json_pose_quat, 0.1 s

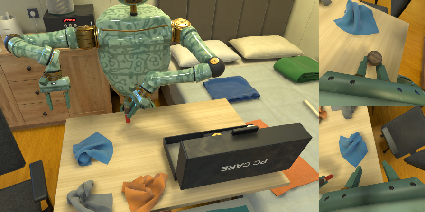R 402 -369 195, 27 0 -96, 1 -100 0, 60. L 356 -82 71, 15 -63 -76, -97 -23 -1, 24. Base. Camera 1304 -125 811, -79 16 -59, 20 98 0
{"right": {"position": [0.402, -0.369, 0.195], "rotation": [0.000, 0.991, 0.004, 0.135], "gripper": 0.060}, "left": {"position": [0.356, -0.082, 0.071], "rotation": [0.210, 0.736, -0.584, 0.272], "gripper": 0.024}, "base": [0.000, 0.000, 0.000]}

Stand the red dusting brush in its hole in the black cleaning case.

{"right": {"rotation": [0.000, 0.991, 0.004, 0.134]}, "left": {"position": [0.367, -0.060, 0.091], "rotation": [0.201, 0.753, -0.561, 0.278], "gripper": 0.020}}
